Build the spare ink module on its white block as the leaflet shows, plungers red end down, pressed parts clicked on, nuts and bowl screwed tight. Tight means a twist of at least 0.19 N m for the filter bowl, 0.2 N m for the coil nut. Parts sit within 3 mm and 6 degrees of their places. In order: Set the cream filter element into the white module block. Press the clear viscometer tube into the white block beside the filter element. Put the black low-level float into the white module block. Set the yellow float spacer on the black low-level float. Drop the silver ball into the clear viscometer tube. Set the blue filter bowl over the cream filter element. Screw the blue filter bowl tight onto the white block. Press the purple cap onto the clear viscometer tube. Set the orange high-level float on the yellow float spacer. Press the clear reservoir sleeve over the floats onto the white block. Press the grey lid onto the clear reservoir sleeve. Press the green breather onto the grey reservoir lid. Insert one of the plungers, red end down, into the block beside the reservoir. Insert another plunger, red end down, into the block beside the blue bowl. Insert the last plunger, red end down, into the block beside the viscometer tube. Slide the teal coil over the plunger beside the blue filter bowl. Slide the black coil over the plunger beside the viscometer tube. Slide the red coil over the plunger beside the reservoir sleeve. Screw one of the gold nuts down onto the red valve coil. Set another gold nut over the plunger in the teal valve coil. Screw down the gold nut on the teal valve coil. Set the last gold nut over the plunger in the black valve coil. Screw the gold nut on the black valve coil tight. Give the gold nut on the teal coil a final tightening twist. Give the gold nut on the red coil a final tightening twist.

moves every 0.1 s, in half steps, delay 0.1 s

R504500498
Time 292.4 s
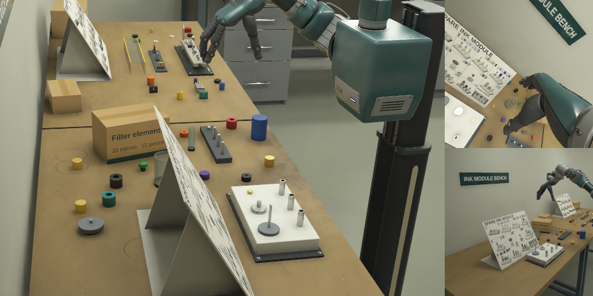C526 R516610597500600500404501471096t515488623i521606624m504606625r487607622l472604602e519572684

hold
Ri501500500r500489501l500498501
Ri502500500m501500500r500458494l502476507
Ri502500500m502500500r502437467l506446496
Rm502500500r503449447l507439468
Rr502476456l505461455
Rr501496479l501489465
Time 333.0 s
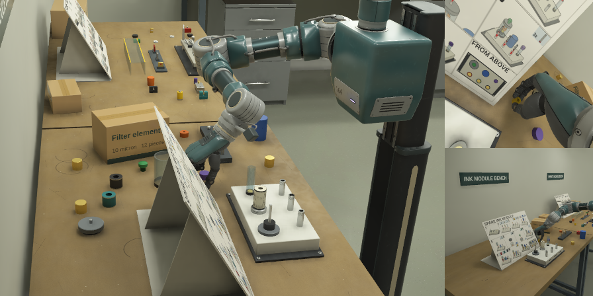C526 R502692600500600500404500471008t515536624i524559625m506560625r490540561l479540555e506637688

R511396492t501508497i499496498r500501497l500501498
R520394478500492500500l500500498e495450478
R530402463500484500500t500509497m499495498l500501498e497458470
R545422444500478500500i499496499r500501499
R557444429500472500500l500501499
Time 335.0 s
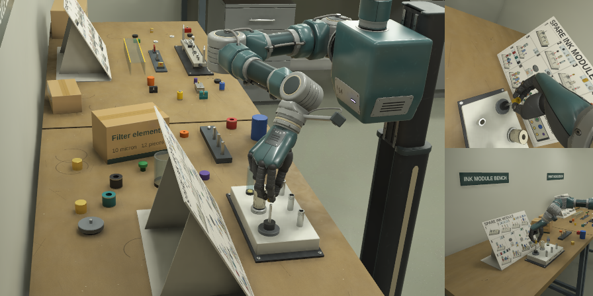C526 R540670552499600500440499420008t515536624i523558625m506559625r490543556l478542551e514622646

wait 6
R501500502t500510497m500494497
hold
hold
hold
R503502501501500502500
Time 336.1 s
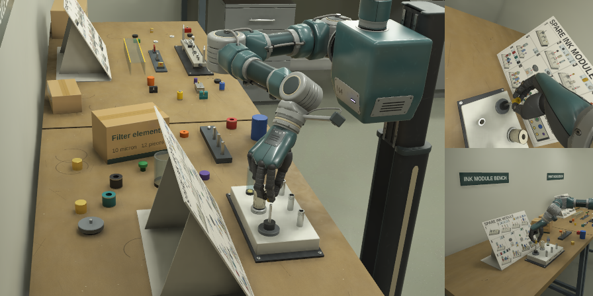C526 R540670553499600500439499420008t515536624i523558625m506559625r490543556l478542551e514622646

R505506502501500506500
R507508501500500509500
R507510501
R503512501
R502512499
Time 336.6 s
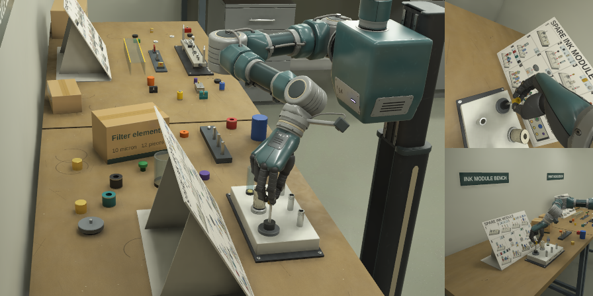C526 R540672553495600500440497420008t515536624i523558625m506559625r490543556l478542551e515621645

R500510500
R503510501
R504510503
R503510501
R503512501
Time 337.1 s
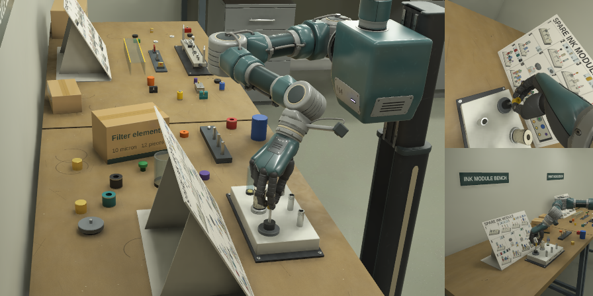C526 R540674553495600500439497420008t515536624i523558625m506559625r490543556l478542551e515623645

R501512502
R501510502
R501510502
R503510501
R503510501
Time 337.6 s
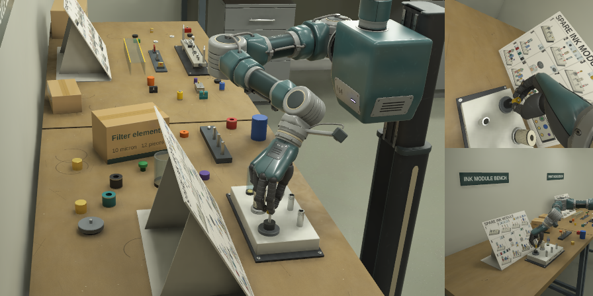C526 R540677553495600500440497420008t515536624i523558625m506559625r490543556l478542551e515624645

R503510501
R503510501e502520499
R503510501t499510497e501528502
R501510502e500530504
R501510502e503526501
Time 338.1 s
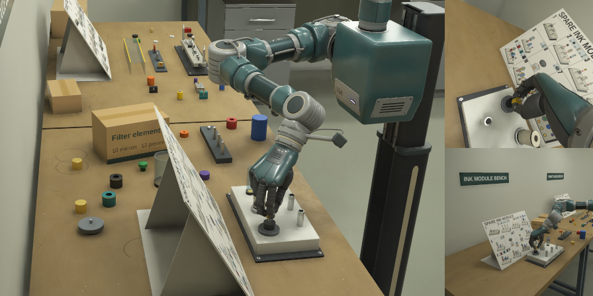C526 R540680553495600500440497420008t514536624i523558625m506559625r490543556l478542551e515629645

R503510501
R503510501
R501510502
R501512502
R501512502
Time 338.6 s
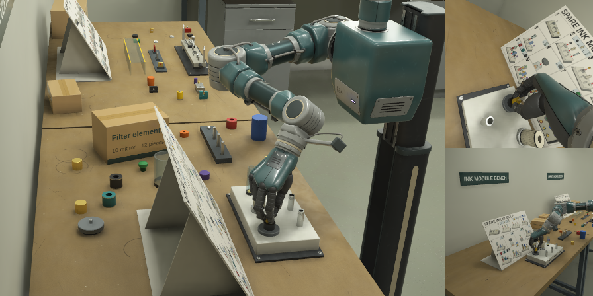C526 R540683553495600500440497420008t514536624i523558625m506559625r490543556l478542551e515632645

R503510501
R503498501
hold
hold
hold
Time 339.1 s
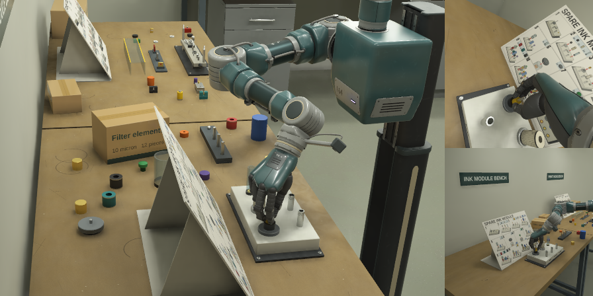C526 R540683553495600500440497420008t514536624i523558625m506559625r490543556l478542551e515632645

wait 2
Rt500505499i500498500m500497499
R501498502t500501500i500500501m500499500
Rt500499500i500501500m500501500
Rt500498500i500502500m500502500
R503498501t500498499i500502499m500502499
R503496501t500497500i500503500m500503500
Rm500502500
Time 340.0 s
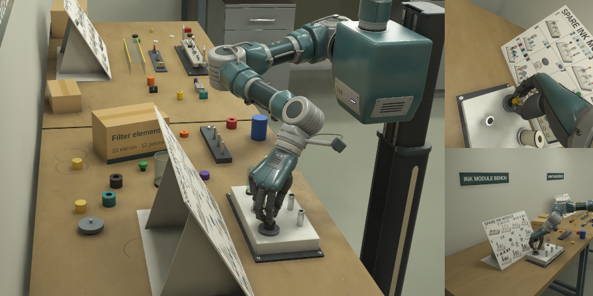C526 R540683553495600500440497420012t514534624i524561625m506562625r490543556l478542551e515632645

Rt500497500r500499501l500499501
Rt501498500r500500503
Ri500501500r500499504l501498505
Rr500497504l500499504
R501494502r500498506l501498504e500496500
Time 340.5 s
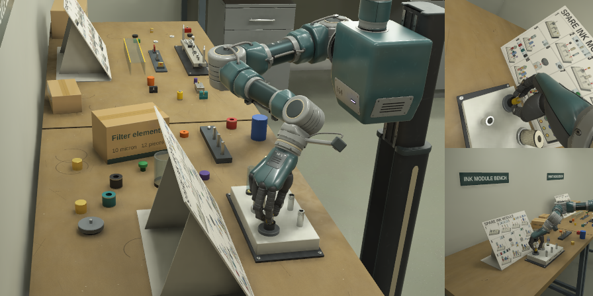C526 R540682553495600500440497420018t515530624i524563625m506564625r490542559l479540554e515631645

R501482502r500500504l500499504e500484500
R501468502r500500504l501500504e500470500
R503458501l500500502e500460500
R503450501l500500501e500454500
R502444499r500500501e500450500
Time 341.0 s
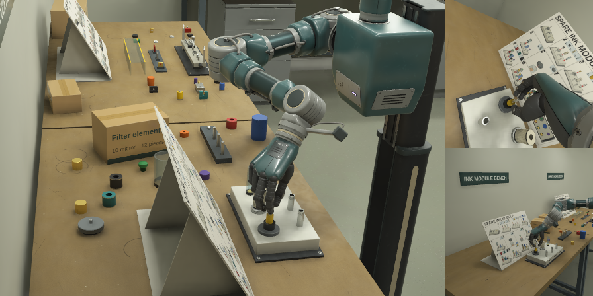C526 R540674553495600500440497420018t515530624i524563625m506564625r490540565l478539559e515623645

R502446499e500450500
R503452501e500452500
R503454501e500454500
R501456502e500456500
R501456502e500458500
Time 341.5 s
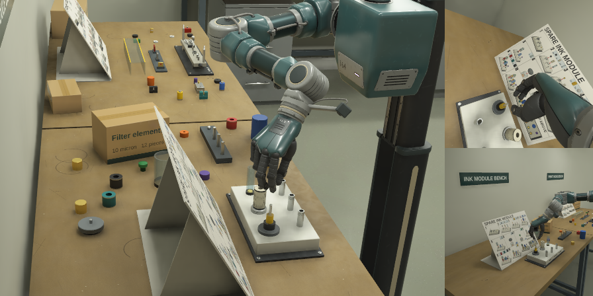C526 R540661553495600500440497420018t515530624i524563625m506564625r490540566l478539559e515611645

R501460502e500460500
R502458499e500460500
R502458499e500460500
R503460501e500462500
R503462501e500464500
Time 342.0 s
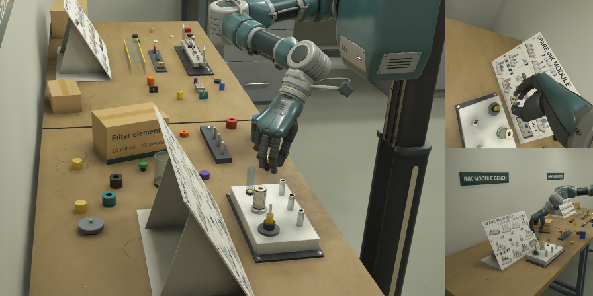C526 R540651553495600500440497420018t515530624i524563625m506564625r490540566l478539559e515602645

R501464502e500464500
R503464501e500464500
R503466501e500466500
R503466501e500468500
R501468502e500468500
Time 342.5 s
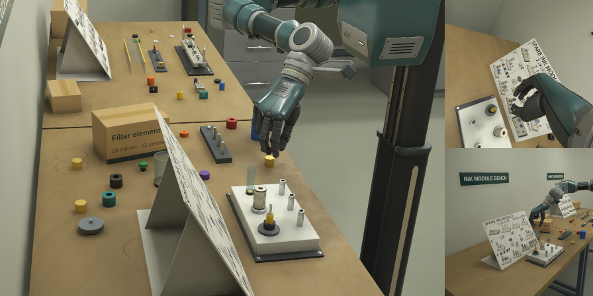C526 R540642553495600500440497420018t515530624i524563625m506564625r490540566l478539559e515593645

R501474502e501472502
R503486501e501482502
hold
hold
hold
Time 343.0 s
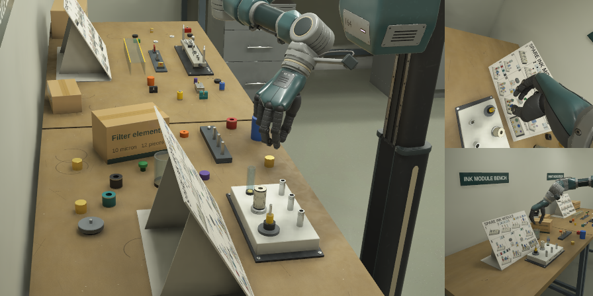C526 R540638553495600500440497420018t515530624i524563625m506564625r490540566l478539559e515587645

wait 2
Rt500497501i500504501m500499499
Rt500487502i499516503m499490491
Rt500472502i497530502m499482474
Rt500464499i494534498m500481462
Rt500470497i494526496m501492465
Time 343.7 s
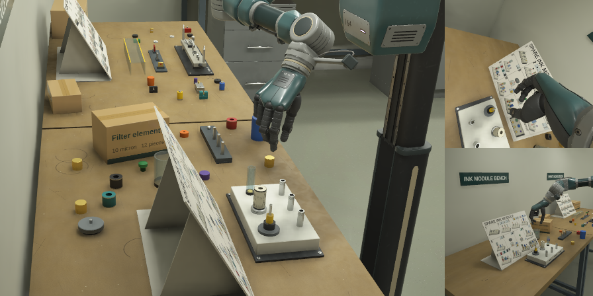C526 R540638553495600500440497420034t515518626i523580628m505553614r490540566l478539559e515587645

Ri494513496m501498476
hold
Rm500500495
hold
hold
